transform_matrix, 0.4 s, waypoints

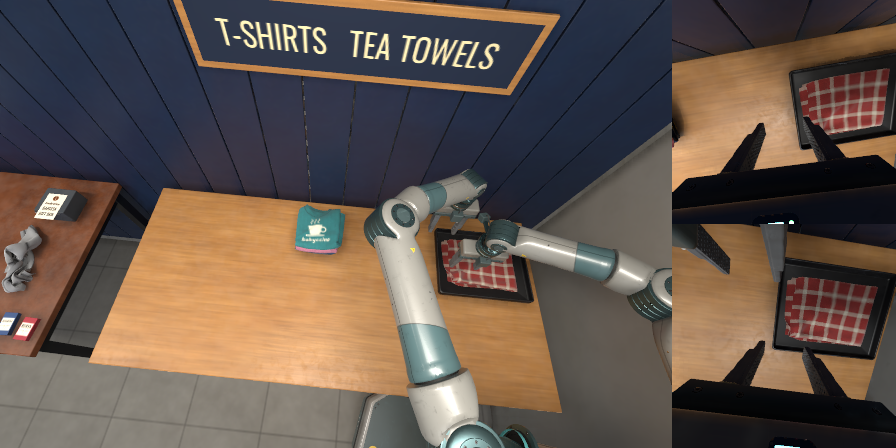R 588 178 999, 7 -1 -100, 21 -98 2, 70. L 696 272 1000, -3 -4 -100, 22 -98 3, 70. Base. Camera 87 502 1970, 45 12 -88, 32 -95 4
right matrix: 0.975 0.210 0.074 0.588 0.211 -0.977 -0.007 0.178 0.071 0.023 -0.997 0.999; gripper: 0.070
left matrix: 0.976 0.216 -0.033 0.696 0.215 -0.976 -0.039 0.272 -0.040 0.031 -0.999 1.000; gripper: 0.070
base: 0.000 0.000 0.000

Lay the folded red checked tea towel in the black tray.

right matrix: 0.973 0.221 0.068 0.571 0.220 -0.975 0.015 0.172 0.070 0.001 -0.998 1.036; gripper: 0.087
left matrix: 0.971 0.236 -0.026 0.658 0.235 -0.972 -0.013 0.324 -0.029 0.007 -1.000 1.036; gripper: 0.086
